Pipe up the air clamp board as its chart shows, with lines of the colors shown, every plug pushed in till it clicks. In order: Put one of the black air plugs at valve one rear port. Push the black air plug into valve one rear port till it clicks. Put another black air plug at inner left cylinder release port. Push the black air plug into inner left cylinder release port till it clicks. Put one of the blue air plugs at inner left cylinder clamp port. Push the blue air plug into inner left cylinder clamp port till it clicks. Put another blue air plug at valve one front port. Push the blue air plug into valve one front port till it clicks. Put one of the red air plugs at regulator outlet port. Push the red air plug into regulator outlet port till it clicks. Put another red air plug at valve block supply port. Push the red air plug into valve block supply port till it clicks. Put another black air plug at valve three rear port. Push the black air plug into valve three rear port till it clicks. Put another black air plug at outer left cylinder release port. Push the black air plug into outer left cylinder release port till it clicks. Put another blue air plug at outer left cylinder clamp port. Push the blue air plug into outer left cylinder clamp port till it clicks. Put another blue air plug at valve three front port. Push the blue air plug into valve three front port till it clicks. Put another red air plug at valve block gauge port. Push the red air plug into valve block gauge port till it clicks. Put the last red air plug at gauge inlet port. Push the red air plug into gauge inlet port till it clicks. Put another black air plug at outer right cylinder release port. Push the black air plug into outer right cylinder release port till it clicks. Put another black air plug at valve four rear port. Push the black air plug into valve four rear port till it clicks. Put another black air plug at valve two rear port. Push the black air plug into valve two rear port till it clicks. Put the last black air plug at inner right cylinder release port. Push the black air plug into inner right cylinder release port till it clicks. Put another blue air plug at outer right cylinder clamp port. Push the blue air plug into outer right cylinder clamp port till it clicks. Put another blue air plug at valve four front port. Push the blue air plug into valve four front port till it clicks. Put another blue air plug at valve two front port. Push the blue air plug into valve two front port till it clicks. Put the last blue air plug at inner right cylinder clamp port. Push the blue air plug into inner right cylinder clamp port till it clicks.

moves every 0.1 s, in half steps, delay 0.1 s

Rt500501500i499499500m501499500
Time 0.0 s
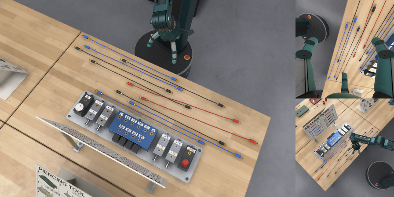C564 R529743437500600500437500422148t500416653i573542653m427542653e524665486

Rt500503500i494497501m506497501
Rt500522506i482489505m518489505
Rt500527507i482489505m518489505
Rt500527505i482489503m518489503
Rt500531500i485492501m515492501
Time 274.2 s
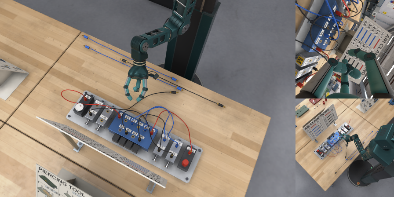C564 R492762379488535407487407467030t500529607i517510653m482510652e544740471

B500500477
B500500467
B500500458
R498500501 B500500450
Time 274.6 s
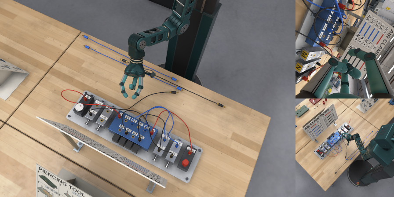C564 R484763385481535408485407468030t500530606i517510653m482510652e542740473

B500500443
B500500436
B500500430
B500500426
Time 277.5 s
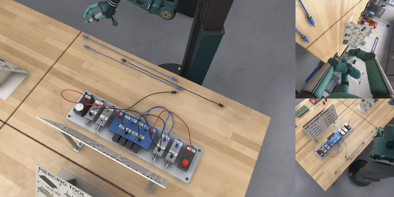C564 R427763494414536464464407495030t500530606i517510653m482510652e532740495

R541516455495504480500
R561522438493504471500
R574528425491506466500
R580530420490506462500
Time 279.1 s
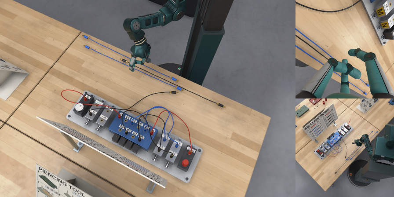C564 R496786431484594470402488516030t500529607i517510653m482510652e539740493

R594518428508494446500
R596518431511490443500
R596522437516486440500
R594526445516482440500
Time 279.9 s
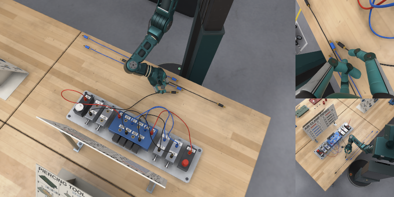C564 R535796412556583496417556503030t500529607i517510653m482510652e521734466

R524508496502494484500
hold
hold
R500500500500500500500
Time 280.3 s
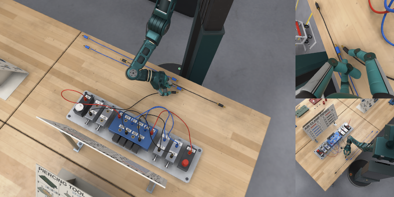C564 R538797411561579498421562502030t500530606i517510653m482510652e519732462

hold
hold
hold
R504506501
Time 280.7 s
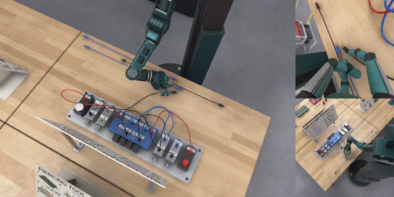C564 R538797411562579499421562502030t500529606i517510653m482510652e519732462

R510514501
R516522500
R521528499
R519526499500502500500
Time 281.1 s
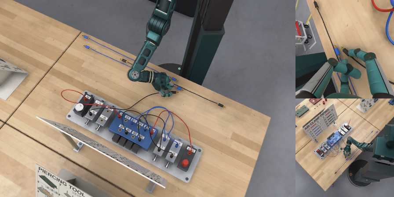C564 R541802411562579499421562502030t500529606i517510653m482510652e520731460

R515518500
hold
hold
R501504502i502501501m499500501
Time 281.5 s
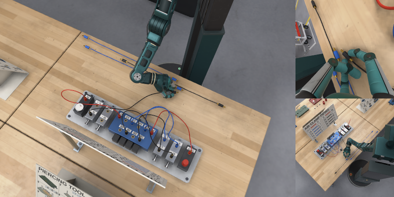C564 R543804411562579498421562502028t500530606i516509652m483510652e520731459

Rm499501502
Ri503502501
Ri504502501m497501502
Ri492496500m508496500
Ri488493496m513493495
Rm511494495
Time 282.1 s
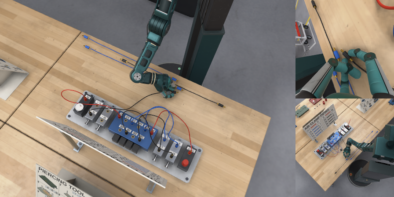C564 R543804411562579498421562502024t500529606i514508653m487507653e520731459

Ri493497497m508497496
Ri493498497m508497496
Ri493498497m508497496
Rt500500499i493498497m508497496
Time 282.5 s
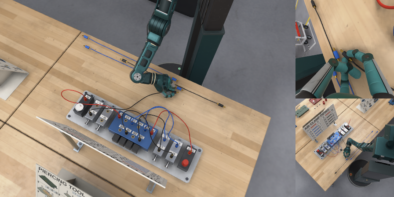C564 R543804411562579498421562502022t500529606i513507652m488507652e520731459

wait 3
R502500501
R502496501
hold
hold
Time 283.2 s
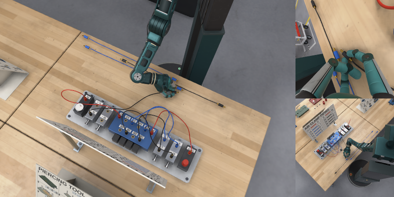C564 R543804411562579498421562502022t500529606i513508652m488507652e520731460

hold
Rt500500498i491495497m510494496
Ri486492493m515491491
Rt500500499i485491492
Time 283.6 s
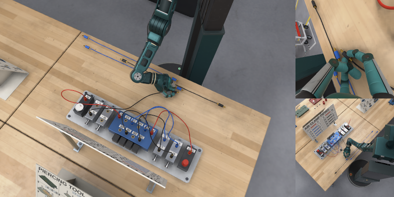C564 R543804411562579498421562502022t500529604i513508653m488507653e520731460

Rt500500501
Rt500500502
Rt500500502
hold
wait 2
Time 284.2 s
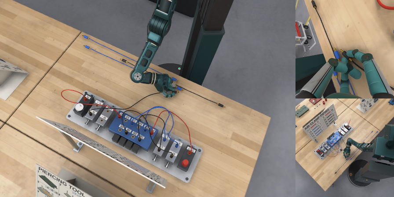C564 R543804411562579498421562502021t500529606i513507653m489506652e520731460

hold
hold
R496486501
R490468499
R479452494496502505500
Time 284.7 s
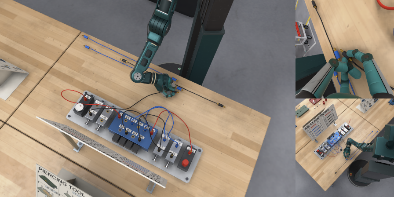C564 R542801411562579498421562502022t500530606i513507653m489506652e521732462

R466444487489504511500
R447444475473504524500
R433452465459500536500
R435462466450494545500
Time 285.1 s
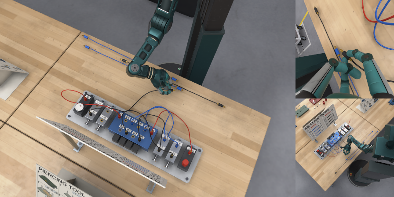C564 R533790407551585485414551496022t500530606i513507653m489506652e524735469

R444470470448488546500
R460474481449480544500
R470476488449474542500
R479476492452468541500
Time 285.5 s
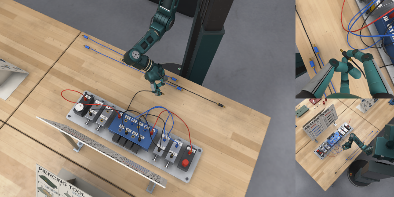C564 R521784400525586456405514473022t500530606i513507653m489506652e528738477

R486476492456464540500
R487476488458460540500
R482474483460458541500
R471470469462456539500
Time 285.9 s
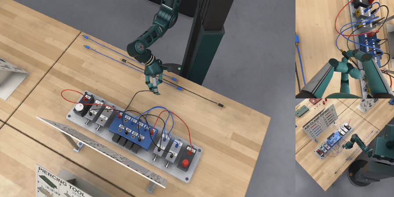C564 R518778398517574435417474450022t500530606i513507653m489506652e530739481

R456468455466454540500
R440466438470452540500
R429464425474450541500
R421460416481450540500
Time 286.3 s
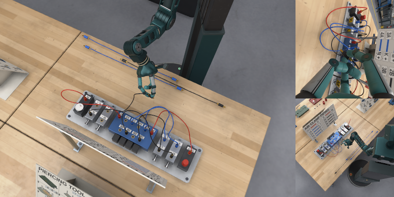C564 R507771386522562424450440437021t500529606i513507653m489506652e522735469

R416458413483452539500
R414456412485454539500
R416458415485454539500
R420456420488458538500
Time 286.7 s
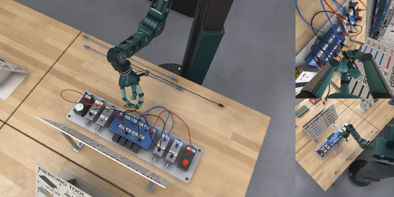C564 R490762368531560426493424435022t500530606i513507653m489506652e507721450

R426460428490464535500
R446470446493474527500
R466478466495482517500
R485490486497492510500
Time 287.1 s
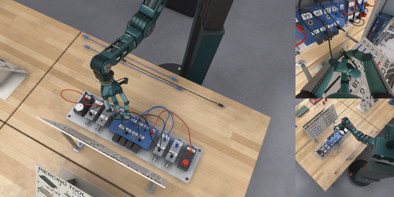C564 R476755354536562431526422443022t500530606i513507653m489506652e498705437

hold
hold
hold
hold
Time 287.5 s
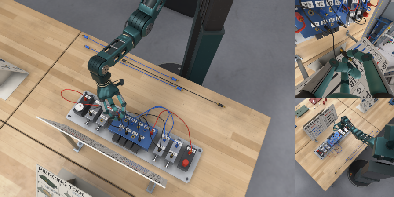C564 R475754353536563431529422445021t500530606i513507653m489506652e498704437

R500508500e500508500
R500520500e500520500
R502534501e500534500
R500546500e500540500
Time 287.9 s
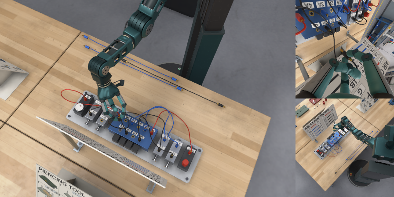C564 R475757353536563431529422444022t500530606i513507653m489506652e498708437

R500552500e500542500
R500544500e500542500
R500542500e500540500
R499542502e500540500
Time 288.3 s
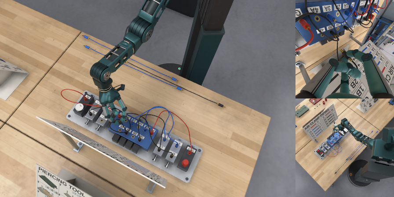C564 R475767353536563431529422445021t500529606i513507653m489506652e498717437

R499538502e500540500
R500536500e500540500
R500538500e500540500
R500538500e500540500
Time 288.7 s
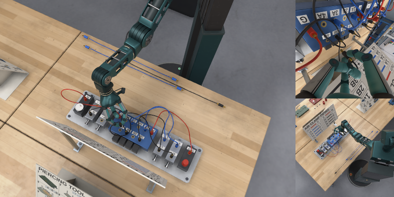C564 R475776353536563431529422444022t500530606i513507653m489506652e498726437

R500534500e500540500
R500524500e500536500
hold
hold
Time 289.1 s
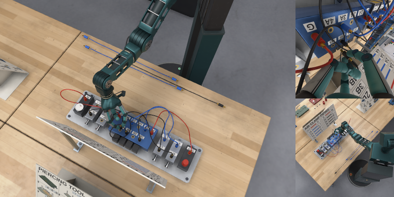C564 R475782354536563431529422444022t500530606i513507653m489506652e498733437

hold
hold
hold
R502514501
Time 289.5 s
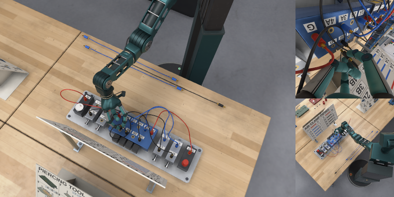C564 R475782353536563431529422444022t500530606i513507653m489506652e498732437

R502524501
R502520501
hold
R501502498
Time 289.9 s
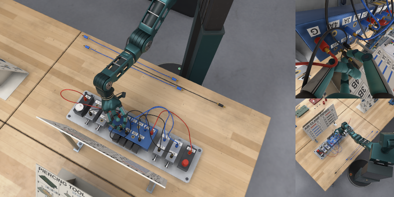C564 R475785354536563431529422445022t500530606i513507653m489506652e498732437

hold
hold
hold
hold
R498502501
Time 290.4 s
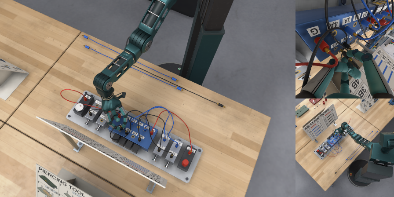C564 R475785354536563431529422444021t500530606i513507653m489506652e498732437

R493504504
R490504506498502499500
R489502503
R493502502
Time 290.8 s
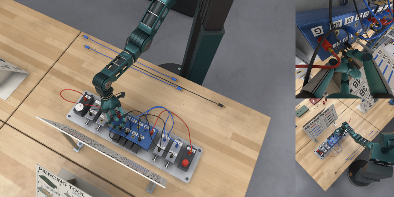C564 R473786354536562430528422445022t500530606i513507653m489506652e497732438

hold
hold
hold
hold
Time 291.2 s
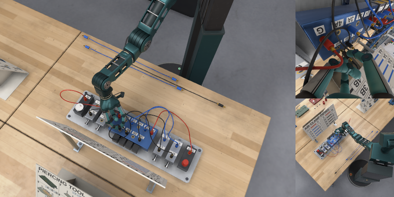C564 R473786354536562430528422445021t500529606i513507653m489506652e497732438

hold
R499502502
R499506502
R499508502
R500510500
R500512500
